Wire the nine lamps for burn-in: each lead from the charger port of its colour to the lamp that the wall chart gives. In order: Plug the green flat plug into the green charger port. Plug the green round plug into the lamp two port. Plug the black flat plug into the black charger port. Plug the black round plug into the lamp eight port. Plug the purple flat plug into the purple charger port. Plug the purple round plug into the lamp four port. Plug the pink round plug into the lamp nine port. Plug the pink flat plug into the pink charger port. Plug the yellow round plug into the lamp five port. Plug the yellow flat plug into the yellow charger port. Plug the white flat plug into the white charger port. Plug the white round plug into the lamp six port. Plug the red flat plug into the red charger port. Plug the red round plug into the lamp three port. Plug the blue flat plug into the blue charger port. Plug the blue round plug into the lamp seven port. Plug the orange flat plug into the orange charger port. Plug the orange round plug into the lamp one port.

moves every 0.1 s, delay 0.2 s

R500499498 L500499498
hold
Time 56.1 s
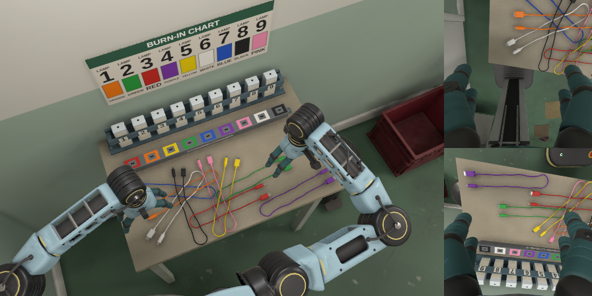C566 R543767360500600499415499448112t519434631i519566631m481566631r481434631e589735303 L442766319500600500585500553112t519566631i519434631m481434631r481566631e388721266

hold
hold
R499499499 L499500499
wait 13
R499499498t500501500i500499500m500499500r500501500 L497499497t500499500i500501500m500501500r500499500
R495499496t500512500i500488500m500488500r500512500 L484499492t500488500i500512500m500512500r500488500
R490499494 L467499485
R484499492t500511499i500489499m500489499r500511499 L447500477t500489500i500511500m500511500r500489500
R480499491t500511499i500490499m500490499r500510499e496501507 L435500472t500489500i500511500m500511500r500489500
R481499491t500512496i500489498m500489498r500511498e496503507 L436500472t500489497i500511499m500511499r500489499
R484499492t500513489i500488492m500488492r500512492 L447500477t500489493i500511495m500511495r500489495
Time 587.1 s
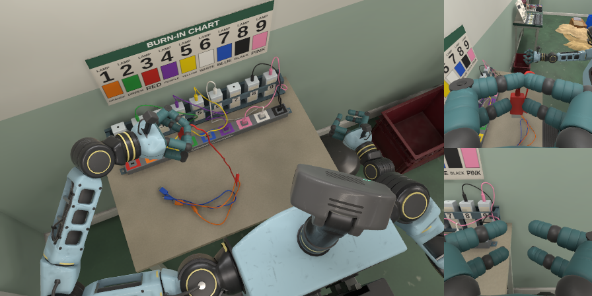C566 R589788408462509592592500538021t519481609i519519609m481519609r481481609e639762290 L477697348578538549553500415000t519511607i519501608m481486610r481512610e417711255

hold
hold
hold
L482500486500499500500
L465500474500497500500
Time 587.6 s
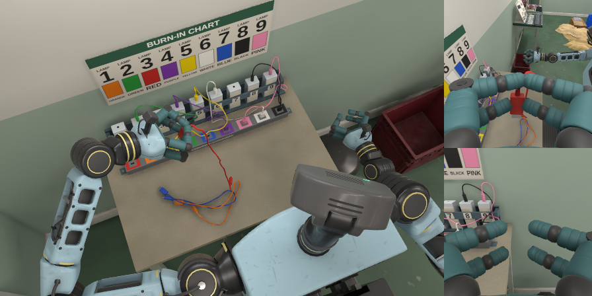C566 R589788408462509592592500538021t519481609i519519609m481519609r481481609e639762290 L477697348578538549553500415000t519511607i519501608m481486610r481512610e417711255

L458500467500493500500
L462501468500490500500t500494496i500511489m500516488r500483487
L468502471500487500500t500492495i500513487m500518486r500481485
L472504474500485500500t500491493i500515484m500520483r500479482
L474507475500483500500t500489492i500516482m500522481r500478480
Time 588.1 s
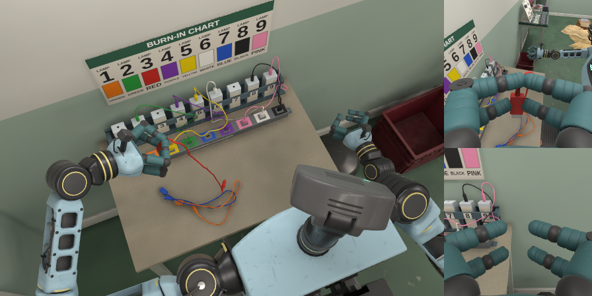C566 R589788408462509592592500538021t519481609i519519609m481519609r481481609e639762290 L464697339574537556560500420000t519511607i519501608m481486610r481512610e421715244

L474509476500483500500t500488491i500518480m500523478r500477477e525516463
L474513475500484501500t500488490i500518478m500524477r500476476e526518467
L471516475499486501500
L463520471499489500500
L457525469499492500500
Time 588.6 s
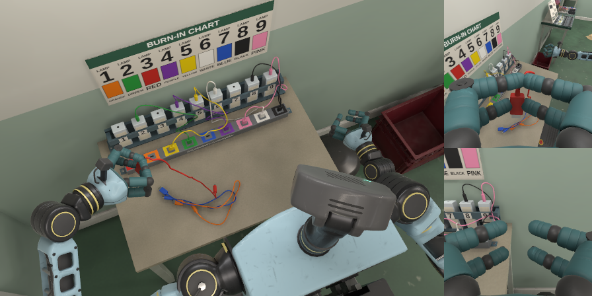C566 R589788408462509592592500538021t519481609i519519609m481519609r481481609e639762290 L452701329559537572577500436000t519511606i519501608m481486609r481512610e430721228

L464533481500495500500
L477541499499495500500
L489549523499492499500
L494553541499488498500
L497554554500484497500
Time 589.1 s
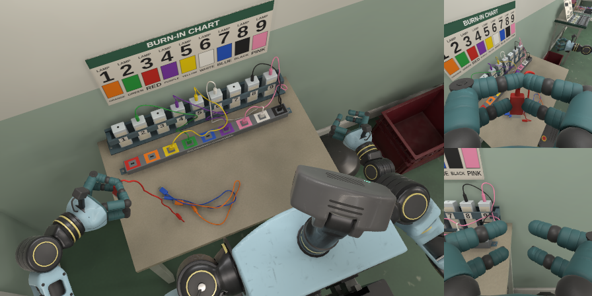C566 R589788408462509592592500538021t519481609i519519609m481519609r481481609e639762290 L438713322552536578583500445000t519510606i519501608m481486609r481512610e440727218

L498553560501481497500e484491514
L500552563502480496500
L502549561503480497500
L503538547503484498500
L504525530503488499500
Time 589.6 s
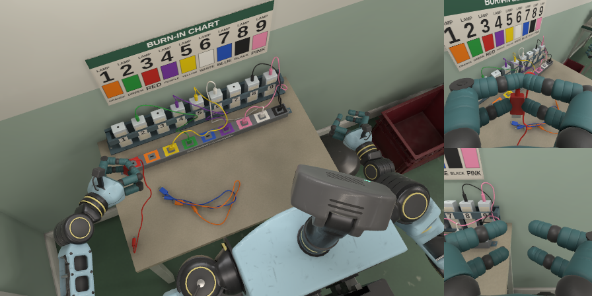C566 R589788408462509592592500538021t519481609i519519609m481519609r481481609e639762290 L436735345535534587593495464000t519510605i519501608m481486609r481512610e436724222

L503512514i500518479
hold
hold
hold
hold
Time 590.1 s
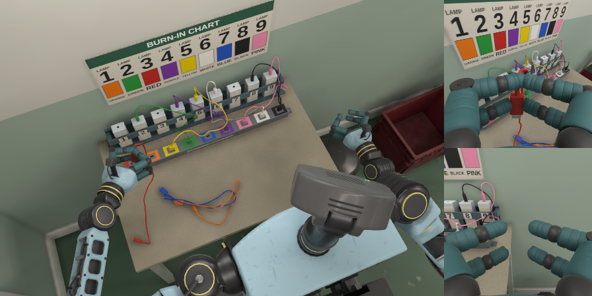C566 R589788408462509592592500538021t519481609i519519609m481519609r481481609e639762290 L437743355524530592597495477000t519510605i519501608m481486610r481512610e430720228

hold
hold
L498504502501497501500
L494510504501494501500
L489518508502490502500
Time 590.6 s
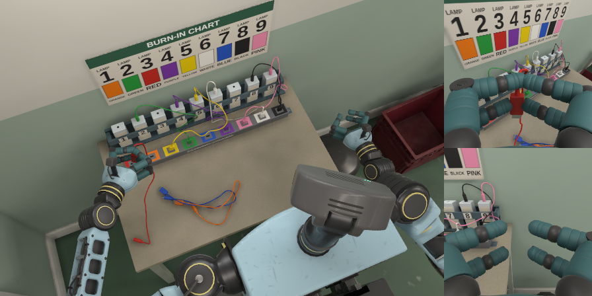C566 R589788408462509592592500538021t519481609i519519609m481519609r481481609e639762290 L437743355524530592597495477000t519510605i519501608m481486610r481512610e430720228

L486522510502487502500
L486522509502488502500
L490520509503490502500
L489525513504489502500
L485536518505485503500
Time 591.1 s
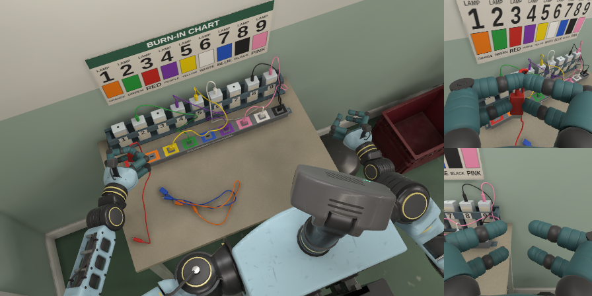C566 R589788408462509592592500538021t519481609i519519609m481519609r481481609e639762290 L432751359510529595600497491000t519510605i519501608m481486610r481512610e427714232

L481551524506480503500
L480563529507477504500
L485570532509477504500
L491573533510479504500
L496573533512482503500e509579554
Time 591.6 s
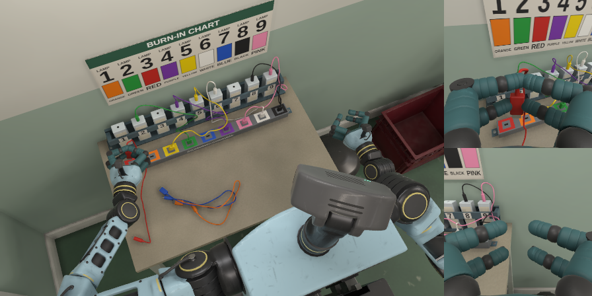C566 R589788408462509592592500538021t519481609i519519609m481519609r481481609e639762290 L424768368487520597599501513000t519510605i519501608m481486610r481512610e420717247

L498572531513485503500
L494565524512488503500
L490555517510492502500
L487539509506495502500
L487526504
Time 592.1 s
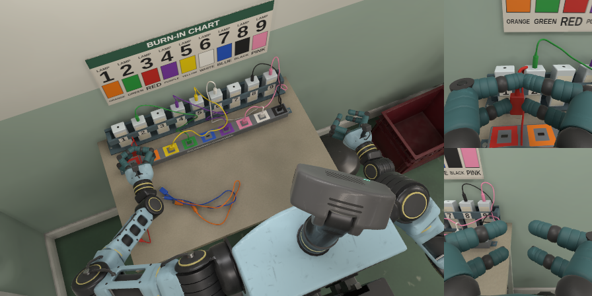C566 R589788408462509592592500538021t519481609i519519609m481519609r481481609e639762290 L420796381465502594594501535000t519510605i519501608m481486610r481512610e423748268

L490514501501499500500
hold
hold
hold
hold
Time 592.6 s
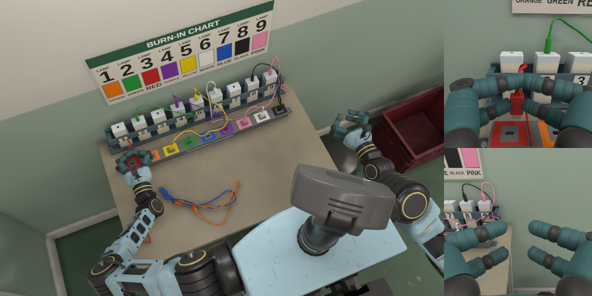C566 R589788408462509592592500538021t519481609i519519609m481519609r481481609e639762290 L416805382463498593593500537000t519510605i519501608m481486610r481512610e428756274

hold
hold
hold
L500498499
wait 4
L497506500490499496500
L493513500480499491500
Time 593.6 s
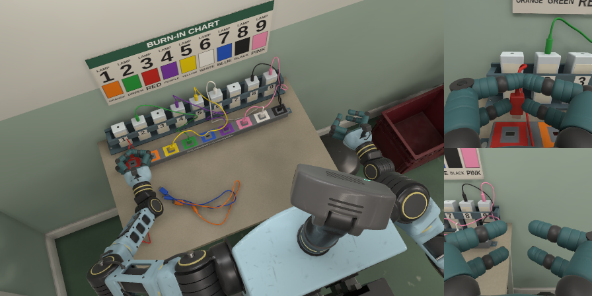C566 R589788408462509592592500538021t519481609i519519609m481519609r481481609e639762290 L416805382462498593593500538000t519510605i519501608m481486610r481512610e428756274

L493519499475500489500
L495521497477500489500
L499518497485501492500
L500512497
L500507499
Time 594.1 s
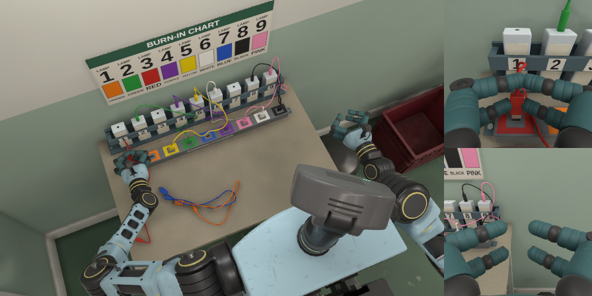C566 R589788408462509592592500538021t519481609i519519609m481519609r481481609e639762290 L413812382463526589592499539000t519510605i519501608m481486610r481512610e425752273

hold
L500502501499500500500
L500501501
L499501501
L499501502
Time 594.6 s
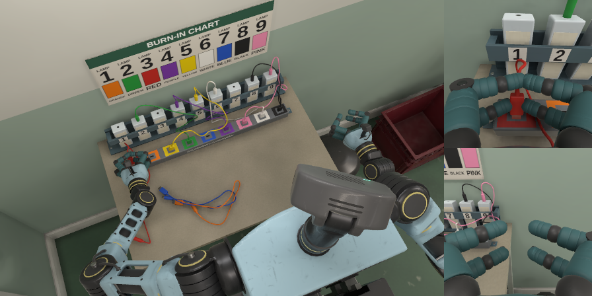C566 R589788408462509592592500538021t519481609i519519609m481519609r481481609e639762290 L413815382464531588592498538000t519510605i519501608m481486609r481512610e425752273

L499501502e500499505
L499501503
L498500503
L498501503t500490493i500516481m500523479r500477478
L500501501t500493495i500513486m500520484r500480483
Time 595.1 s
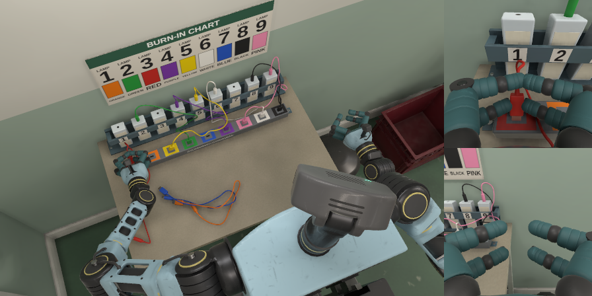C566 R589788408462509592592500538021t519481609i519519609m481519609r481481609e639762290 L413815383464531588592499538000t519510605i519501608m481486609r481512610e425752274

L501501498t500497497i500509490m500516488r500483487
L502502496t500500499i500504494m500512492r500487491
Lt500503501i500500498m500508496r500492496
Lt500504502i500496501m500505498r500495498
Lr500495497
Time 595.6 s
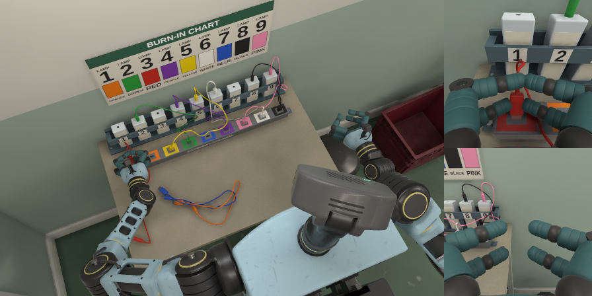C566 R589788408462509592592500538021t519481609i519519609m481519609r481481609e639762290 L413815383464531588592499538000t519512606i519501607m481485610r481512610e425751275

hold
Lt500495496i500508493m500515490r500486489
Lt500488491i500516484m500522481r500478480
Lt500486488i500518479m500525474r500475474
Lt500490491i500513486m500523477r500477477
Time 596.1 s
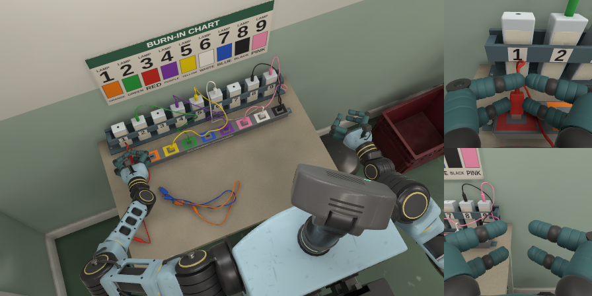C566 R589788408462509592592500538021t519481609i519519609m481519609r481481609e639762290 L413815383464531588592499538000t519513606i519501606m481485611r481512610e425752275

Lt500493494i500509491m500520483r500480482
L501504498t500497497i500505495m500516488r500484487
L501507498t500500499i500500499m500512492r500488492
L501509498t500503501i500496502m500507496r500493496
L501510498t500504502i500494503m500505497r500495497
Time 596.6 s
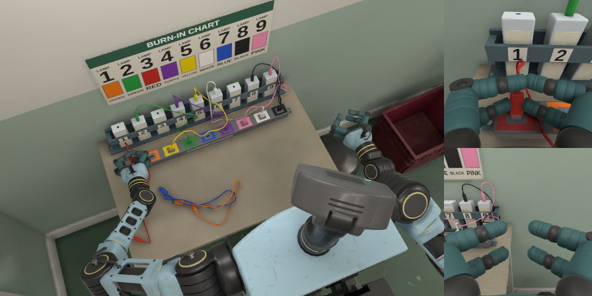C566 R589788408462509592592500538021t519481609i519519609m481519609r481481609e639762290 L413815383464531588592499538000t519513606i519502605m481485610r481512610e425752275

L501509498
Lt500498499i500502498m500511493r500490493
Lt500490493i500513489m500520484r500481484
Lt500485488i500519480m500525475r500475474
Li500516484m500525475
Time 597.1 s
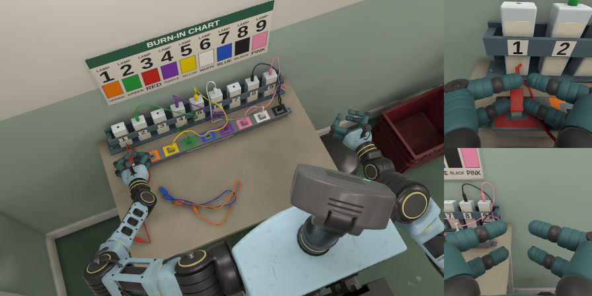C566 R589788408462509592592500538021t519481609i519519609m481519609r481481609e639762290 L413818383464531588592498538000t519515607i519499606m481485611r481512611e426753275

Lt500488490i500514486
Li500514486
Li500515486
L500502499t500488491
L500503499
Lt500487490i500515485
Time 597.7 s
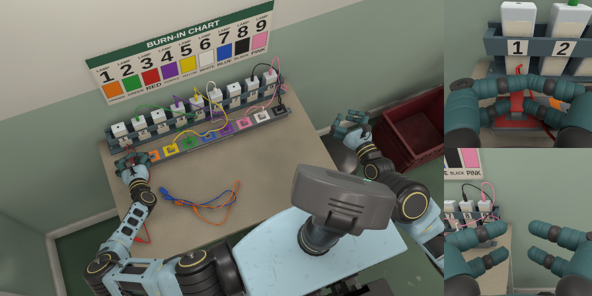C566 R589788408462509592592500538021t519481609i519519609m481519609r481481609e639762290 L413818383464531588592498538000t519512606i519503604m481486610r481512610e426753275

Li500516485
hold
hold
L501504499
L501505499
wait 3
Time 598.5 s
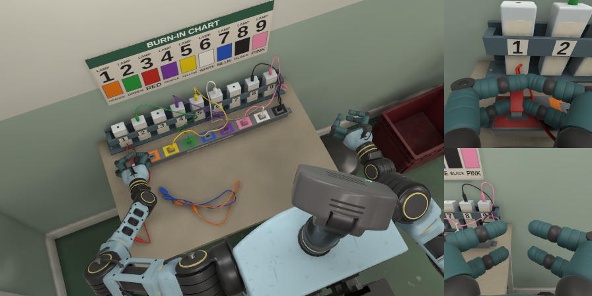C566 R590788408462509592592500538021t519481609i519519609m481519609r481481609e639762290 L413818383464531588592498538000t519512606i519503605m481486610r481511610e426754276

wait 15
L500501498t500487491i500515486m500523478r500477477
L500497498t500489492i500513488m500522480r500479480
L500492499t500490493i500512490m500520483r500480482
L501487499t500490493i500511490m500519484r500481483
L501487499t500491494i500510491m500519485r500482484
Li500510492m500518486r500482485
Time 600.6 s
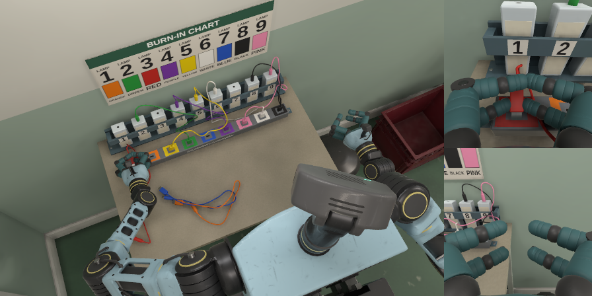C566 R589788408462509592592500538021t519481609i519519609m481519609r481481609e639762290 L413818383464532588592498538000t519512607i519503605m481485610r481512610e426753275

Lr500483485
Lt500492494i500509492m500517486r500483485
Lt500493496i500507494m500516489r500485488
Lt500497498i500503498m500511493r500489492
Lt500501500i500498501m500506496r500494496
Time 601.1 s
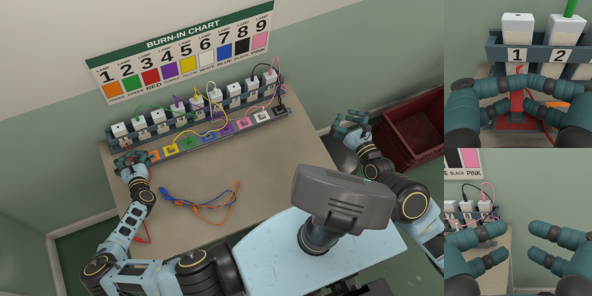C566 R589788408462509592592500538021t519481609i519519609m481519609r481481609e639762290 L413815383464531588592499538000t519513607i519503606m481485610r481512610e425752274

Lt500502500i500497502m500505497r500495497
L500499499i500497501
L501492498499503499500
L502484495497507497500t500497498i500503497m500510494r500490493
L506475487494516495500t500493495i500509492m500515489r500485488
L510469477491523492500t500492494i500510491m500518487r500483486
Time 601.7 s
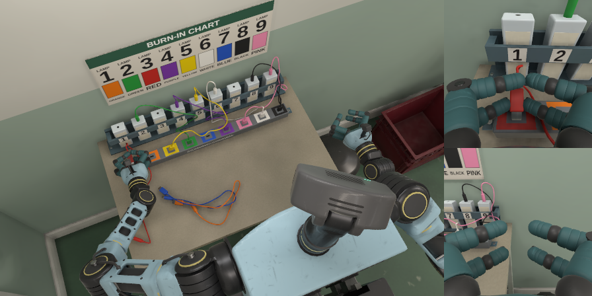C566 R589788408462509592592500538021t519481609i519519609m481519609r481481609e639762290 L413814383465531588593498538000t519515608i519499607m481484611r481513611e425751274

L516471468488529491500t500496498i500505496m500514491r500486490
L521477463485531491500t500500501i500500501m500509495r500491495
L525486460483531493500t500503502i500497503m500505497r500495497
L528492460480530494500i500497502m500505497e500481472
L537498461478529497500
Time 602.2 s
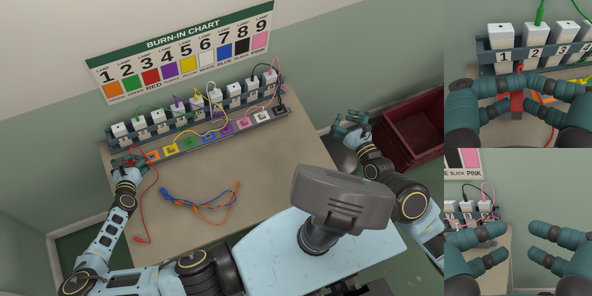C566 R589788408462509592592500538021t519481609i519519609m481519609r481481609e639762290 L418805374495544589599492510000t519513607i519501606m481485610r481512610e419737262

L545504464475528499500t500497498i500503497m500510494r500490493
L548511470474522502500t500493495i500509492m500515489r500485488
L548516479475515504500t500491494i500511490m500517486r500483486
L546519490476506506500t500494496i500508494m500516488r500484488
L545521499477499508500t500498500i500502499m500511493r500489493
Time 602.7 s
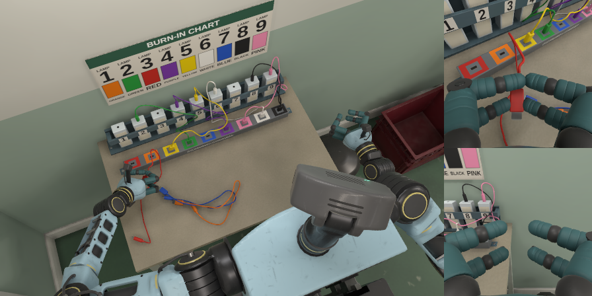C566 R589788408462509592592500538021t519481609i519519609m481519609r481481609e639762290 L434805359528568567596485475000t519513607i519501606m481485610r481512610e418730255

L546524509477492510500t500502502i500498502m500506497r500494497
L547527516477487511500t500503501i500497502m500505497r500495497
L547531523474481512500i500497501m500505497
L545534527472477512500t500500499i500500499m500507496r500493496
L540534527472476510500t500495497i500506495m500513491r500487491
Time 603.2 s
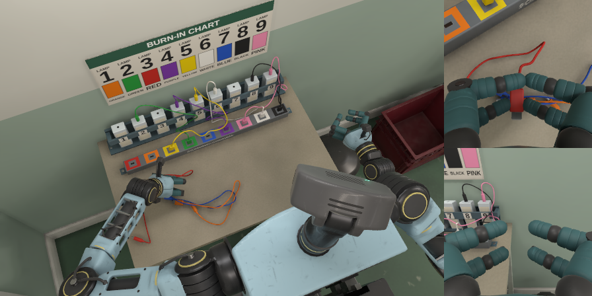C566 R589788408462509592592500538021t519481609i519519609m481519609r481481609e639762290 L453815358521589540597486480000t519514608i519500607m481485611r481513611e420741267

L532531522474477508500t500492495i500511491m500518487r500483487
L522525514479482506500t500493496
L513518507485487504500t500497498i500505496m500514490r500487490
L507511502491492502500t500500501i500500501m500509495r500491495
Lt500503502i500496503m500505497r500495497
